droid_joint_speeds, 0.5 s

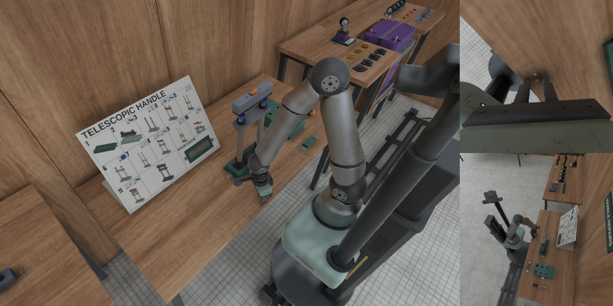R joints 0 20 31 144 -31 29 -2, 286 117 695, -7 -13 -99, 88 -48 0, 24. Torso joints 344. Base. Camera -45 653 1633, 46 -49 -74, -72 -69 0

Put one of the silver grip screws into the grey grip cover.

[0.02, 0.01, 0.01, -0.01, 0.01, 0.00, -0.03, 1.00, 0.000, 0.000, 0.000, 0.000]
